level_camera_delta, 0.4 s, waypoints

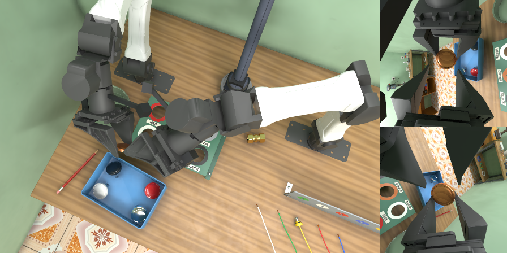R -154 703 168, 3 67 -74, -47 -65 -60, 45. L -117 682 163, -73 55 -40, 42 83 36, 63. Camera 950, 0 95 30, 100 0 0

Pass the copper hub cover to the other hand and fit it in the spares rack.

R500500500500500500498 L486514503500498498500
